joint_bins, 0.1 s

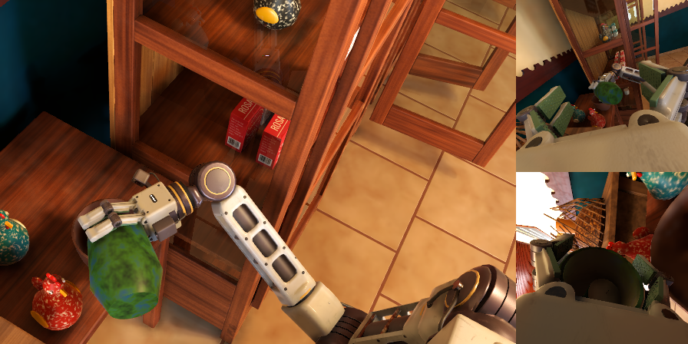R joints 16 1 9 104 72 -79 -140, 636 -126 180, 46 88 -15, -19 -7 -98, 95. L joints 17 40 3 126 -68 65 -39, 480 140 379, 22 -97 -7, -97 -22 -6, 112. Torso joints 181. Camera 290 296 1178, 15 -58 -80, -87 -46 17

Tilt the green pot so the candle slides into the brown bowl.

128 124 131 127 127 128 134 159 128 128 128 128 128 128 128 255 129
